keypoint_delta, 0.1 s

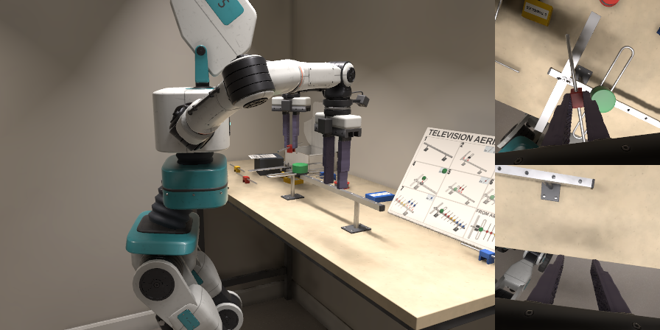R 213 272 1067, 0 100 0, 41 0 -91, 46. L 150 260 1552, 0 100 -1, 86 -1 -51, 19. Base. Camera 452, 0 21 98, 100 1 0

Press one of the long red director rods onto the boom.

R500500500 L515502468482500506517500493 B500500500
